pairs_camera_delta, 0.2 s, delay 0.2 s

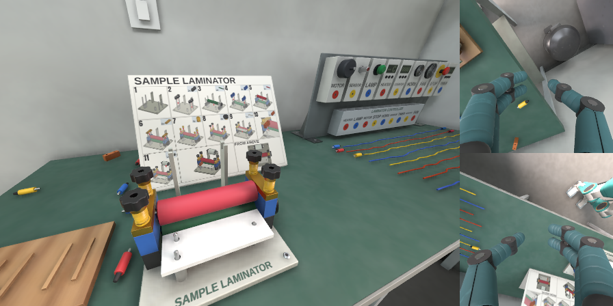R 384 -48 181, -1 90 44, -70 31 -64, 34, tips 0 -26 145, 12 25 147, -12 25 147. L -581 53 245, -1 90 43, -97 -12 23, 30, tips 0 26 145, 12 -21 146, -12 -22 146. Base. Head 0 26. Camera 266, 0 -90 -44

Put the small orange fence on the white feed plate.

R: position x=+0 y=+0 z=+0 grip=+1 thumb thumb_x=+0 thumb_y=+0 thumb_z=+0 index index_x=+0 index_y=+0 index_z=+0 middle middle_x=+0 middle_y=+0 middle_z=+0 | L: position x=-6 y=+22 z=+11 rotation rx=+0.2 ry=-1.5 rz=-0.8 grip=-1 thumb thumb_x=+0 thumb_y=-2 thumb_z=+0 index index_x=+0 index_y=-1 index_z=+0 middle middle_x=+0 middle_y=-1 middle_z=+0 | base forward=+0 left=+0 turn_left=+0.0 | head pan=-0.1 tilt=+0.0
